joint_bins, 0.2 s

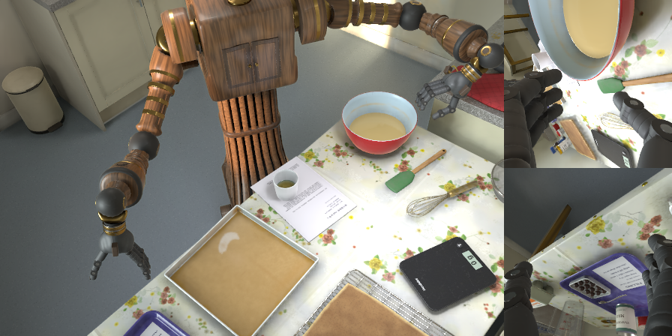R joints 47 29 67 14 -96 -102, 702 -536 124, 31 -20 -93, 7 98 -18, 126, tips 0 -75 145, 23 74 147, 0 74 147, -23 74 147. L joints 9 77 79 122 -102 -107, 443 509 198, 0 -72 -69, 25 67 -70, 58, tips 0 38 145, 23 -37 147, 0 -37 147, -23 -37 147. Torso joints 675. Camera 1486 -218 1301, -66 8 -75, 23 97 -10

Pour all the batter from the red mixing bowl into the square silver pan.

128 128 128 128 128 128 255 128 128 128 128 128 128 128 128 128 128 128 128 127 122 121 133 122 94 117 128 128 128 128 128 128 128 128 128 128 128 128 128
